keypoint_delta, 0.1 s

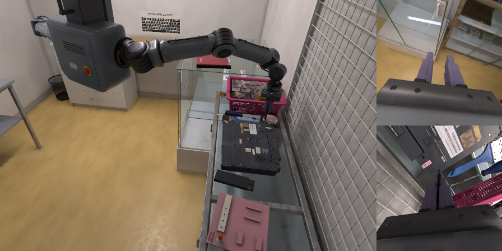R 432 676 1044, 0 100 0, -87 0 50, 9. L -383 594 1592, 74 67 3, 4 0 -100, 26. Base. Camera 1758, 1 60 80, 100 -2 0

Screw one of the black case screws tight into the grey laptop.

R500502499486500497513500503 L500500500 B500500500
